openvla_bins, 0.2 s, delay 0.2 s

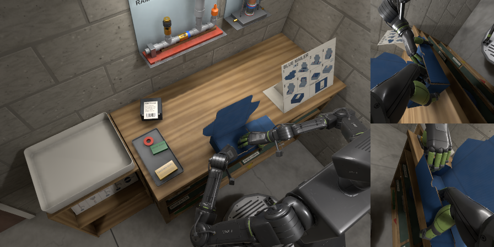R 350 132 1319, -8 48 87, -98 -18 1, 96, tips 15 -8 123, 21 106 124, 4 106 125, -12 107 122, -28 105 102. L 202 175 1255, -20 21 96, -86 43 -28, 27, tips 15 -26 125, 21 -68 125, 4 -68 126, -13 -69 122, -27 -70 109. Base. Camera 1990, 0 -51 -86

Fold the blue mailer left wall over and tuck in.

128 128 128 128 128 128 255 128 128 128 128 128 128 128 128 128 128 128 128 128 128 128 119 116 138 147 120 134 63 128 127 128 128 128 128 128 129 128 128 129 128 128 129 128 128 128 128
